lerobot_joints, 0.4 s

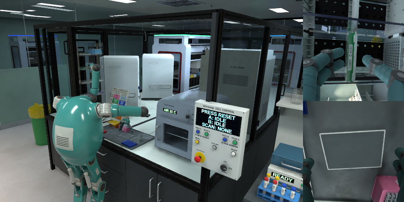R joints 66 63 -69 113 77 -81 -14, 403 -213 54, 1 0 -100, 20 98 1, 126, tips 0 -78 144, 12 77 145, -12 77 145. L joints 95 -4 12 93 -72 -99 8, 514 255 648, 63 76 -13, -4 -13 -99, 30, tips 0 24 145, 12 -24 147, -12 -23 147. Torso joints 486. Base. Camera -1442 -1201 938, 90 35 -26, 37 -93 1
{"right_j1.pos": 66.5, "right_j2.pos": 62.6, "right_j3.pos": -68.8, "right_j4.pos": 113.0, "right_j5.pos": 77.2, "right_j6.pos": -80.9, "right_j7.pos": -13.9, "right_grip.pos": 100, "right_thumb_x.pos": 0.0, "right_thumb_y.pos": -77.8, "right_thumb_z.pos": 143.9, "right_index_x.pos": 11.5, "right_index_y.pos": 76.9, "right_index_z.pos": 144.9, "right_middle_x.pos": -11.5, "right_middle_y.pos": 77.1, "right_middle_z.pos": 145.0, "left_j1.pos": 95.4, "left_j2.pos": -4.1, "left_j3.pos": 11.8, "left_j4.pos": 93.4, "left_j5.pos": -72.0, "left_j6.pos": -99.3, "left_j7.pos": 8.2, "left_grip.pos": 24, "left_thumb_x.pos": 0.0, "left_thumb_y.pos": 23.9, "left_thumb_z.pos": 145.5, "left_index_x.pos": 11.5, "left_index_y.pos": -23.9, "left_index_z.pos": 146.8, "left_middle_x.pos": -11.5, "left_middle_y.pos": -23.4, "left_middle_z.pos": 146.6, "t1.pos": 486.0, "forward.pos": 0.0, "left.pos": 0.0, "turn_left.pos": 0.0}

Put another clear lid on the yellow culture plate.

{"right_j1.pos": 63.6, "right_j2.pos": 60.2, "right_j3.pos": -70.6, "right_j4.pos": 110.1, "right_j5.pos": 73.9, "right_j6.pos": -78.3, "right_j7.pos": -14.8, "right_grip.pos": 100, "right_thumb_x.pos": 0.0, "right_thumb_y.pos": -77.8, "right_thumb_z.pos": 143.9, "right_index_x.pos": 11.5, "right_index_y.pos": 76.5, "right_index_z.pos": 145.1, "right_middle_x.pos": -11.5, "right_middle_y.pos": 76.7, "right_middle_z.pos": 144.9, "left_j1.pos": 95.4, "left_j2.pos": -4.1, "left_j3.pos": 11.8, "left_j4.pos": 93.4, "left_j5.pos": -72.0, "left_j6.pos": -99.3, "left_j7.pos": 8.2, "left_grip.pos": 24, "left_thumb_x.pos": 0.0, "left_thumb_y.pos": 23.7, "left_thumb_z.pos": 145.4, "left_index_x.pos": 11.5, "left_index_y.pos": -23.8, "left_index_z.pos": 146.8, "left_middle_x.pos": -11.5, "left_middle_y.pos": -24.1, "left_middle_z.pos": 146.6, "t1.pos": 486.1, "forward.pos": -0.1, "left.pos": 0.2, "turn_left.pos": 0.0}
